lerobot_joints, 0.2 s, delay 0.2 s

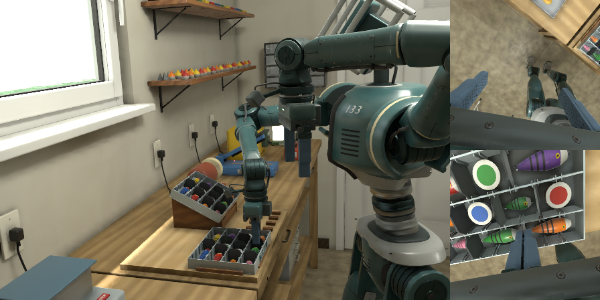R joints 86 33 -112 118 -105 71 -70, 347 -99 57, 0 0 -100, -36 -93 0, 1. L joints -6 127 30 123 -47 87 -136, 314 274 376, 0 0 -100, 0 -100 0, 110. Torso joints 499. Base. Camera 517 1134 603, -7 -97 -22, -100 8 -5
{"right_j1.pos": 86.2, "right_j2.pos": 32.6, "right_j3.pos": -111.8, "right_j4.pos": 118.0, "right_j5.pos": -104.6, "right_j6.pos": 70.5, "right_j7.pos": -70.4, "right_grip.pos": 1, "left_j1.pos": -5.6, "left_j2.pos": 127.0, "left_j3.pos": 30.5, "left_j4.pos": 122.7, "left_j5.pos": -47.3, "left_j6.pos": 86.8, "left_j7.pos": -136.4, "left_grip.pos": 100, "t1.pos": 499.2, "forward.pos": 0.0, "left.pos": 0.0, "turn_left.pos": 0.0}

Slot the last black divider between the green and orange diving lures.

{"right_j1.pos": 86.1, "right_j2.pos": 32.6, "right_j3.pos": -112.0, "right_j4.pos": 118.0, "right_j5.pos": -104.8, "right_j6.pos": 70.4, "right_j7.pos": -70.8, "right_grip.pos": 11, "left_j1.pos": -5.6, "left_j2.pos": 127.0, "left_j3.pos": 30.5, "left_j4.pos": 122.7, "left_j5.pos": -47.3, "left_j6.pos": 86.8, "left_j7.pos": -136.4, "left_grip.pos": 100, "t1.pos": 499.1, "forward.pos": 0.0, "left.pos": 0.0, "turn_left.pos": 0.0}
